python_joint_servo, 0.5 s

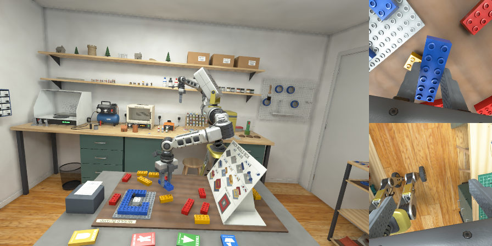R joints 9 126 20 105 -46 105 -156, 297 -358 1283, 0 0 -100, 0 -100 0, 110. L joints 78 82 -96 87 -90 73 -48, 383 507 910, -1 0 -100, -80 -60 1, 30. Torso joints 469. Base. Camera 373 1304 1379, -8 -98 -18, -100 7 7
right.servo_j([0.156, 2.204, 0.346, 1.828, -0.805, 1.827, -2.717])
right.gripper.move(0.110)
left.servo_j([1.365, 1.430, -1.679, 1.521, -1.579, 1.265, -0.834])
left.gripper.move(0.030)
torso.move(0.469)
base.move(0.000, 0.000, 0.000)

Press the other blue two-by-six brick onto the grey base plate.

right.servo_j([0.157, 2.207, 0.349, 1.823, -0.801, 1.832, -2.719])
left.servo_j([1.380, 1.137, -1.697, 1.016, -1.476, 1.272, -1.623])
left.gripper.move(0.000)
torso.move(0.467)
